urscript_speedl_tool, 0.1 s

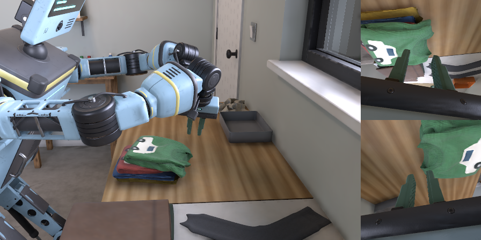R 42 412 984, -9 93 36, -99 -11 2, 20. L 9 413 1163, -5 89 -46, 94 -11 -32, 38. Base. Camera 602, 0 36 93, 100 0 0

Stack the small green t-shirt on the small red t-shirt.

speedl(in_tool([0.000, 0.000, 0.000, 0.00, 0.00, 0.00]), a=5) # right
rq_move(208) # right
speedl(in_tool([0.022, -0.058, -0.009, -0.13, -0.13, 0.48]), a=5) # left
rq_move(158) # left
set_base([0.000, 0.000, 0.00])
